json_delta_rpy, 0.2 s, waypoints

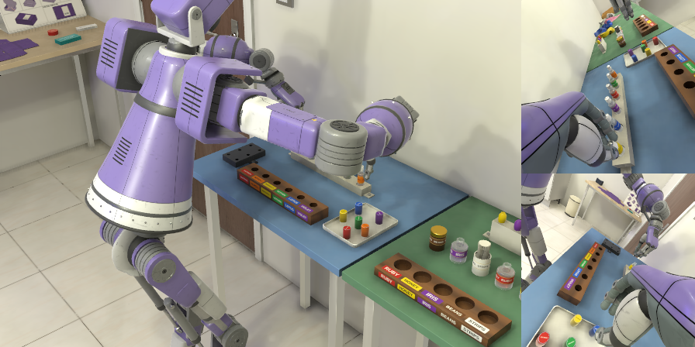R 365 -314 993, 0 0 -100, 10 100 0, 26, tips 15 26 124, 23 67 125, 6 67 125, -10 40 66. L 478 90 934, -1 0 -100, -34 94 0, 4, tips 15 -37 125, 23 -58 125, 6 -55 125, -10 -42 56. Base. Camera -742 -1316 1868, 53 68 -51, 78 -63 -3

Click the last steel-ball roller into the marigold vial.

{"right": {"position": {"x": -0.3, "y": 0.0, "z": -0.5}, "rotation": {"roll": 0.1, "pitch": 0.1, "yaw": 0.0}, "thumb": {"thumb_x": 0.0, "thumb_y": 0.3, "thumb_z": -0.5}, "index": {"index_x": 0.0, "index_y": 0.2, "index_z": 0.0}, "middle": {"middle_x": -0.1, "middle_y": 0.3, "middle_z": -0.1}, "ring": {"ring_x": -0.3, "ring_y": 0.5, "ring_z": -0.2}}, "left": {"position": {"x": 21.1, "y": -18.0, "z": -6.0}, "rotation": {"roll": 0.0, "pitch": -0.3, "yaw": 0.1}, "grip": 0.00, "thumb": {"thumb_x": 1.1, "thumb_y": -9.2, "thumb_z": -2.6}, "index": {"index_x": -0.4, "index_y": 5.2, "index_z": -1.8}, "middle": {"middle_x": -0.3, "middle_y": 3.4, "middle_z": -2.5}, "ring": {"ring_x": 0.0, "ring_y": 0.0, "ring_z": -0.1}}, "base": {"forward": 0.1, "left": -0.1, "turn_left": 0.0}}
